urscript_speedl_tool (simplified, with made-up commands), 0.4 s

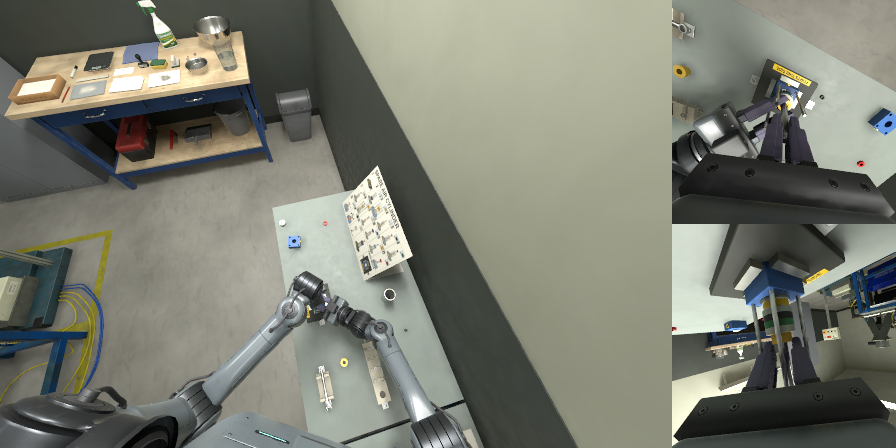R -76 925 118, -79 42 45, -50 0 -87, 24. L -78 855 120, 0 100 1, -48 -1 87, 11. Base. Head 15 64. Camera 1032, 0 90 44, 100 0 0

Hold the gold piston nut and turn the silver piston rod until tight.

right: speedl(in_tool([0.000, 0.000, 0.000, 0.00, 0.00, 0.00]), a=5)
right: rq_move(213)
left: speedl(in_tool([0.001, 0.001, 0.000, 0.00, 0.01, -2.07]), a=5)
left: rq_move(255)
set_base([0.000, 0.000, 0.000])
set_head([0.00, 0.00])
